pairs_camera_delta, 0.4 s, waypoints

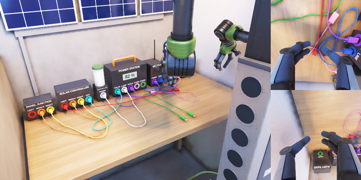R 495 -135 1192, -4 82 58, -88 24 -41, 30, tips 0 -24 145, 12 23 147, -12 23 146. L 192 -43 1214, 10 89 45, -41 -37 83, 30, tips 0 24 145, 12 -23 147, -12 -23 147. Base. Camera 584, -4 -89 -45

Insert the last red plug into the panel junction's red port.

R: position x=+0 y=+0 z=+0 grip=-1 thumb thumb_x=+0 thumb_y=+0 thumb_z=+0 index index_x=+0 index_y=+0 index_z=+0 middle middle_x=+0 middle_y=+0 middle_z=+0 | L: position x=+51 y=+3 z=+22 rotation rx=+1.4 ry=+11.6 rz=+6.0 grip=-1 thumb thumb_x=+0 thumb_y=-1 thumb_z=-1 index index_x=+0 index_y=+1 index_z=-1 middle middle_x=+0 middle_y=+1 middle_z=-1 | base forward=+0 left=+0 turn_left=+0.0
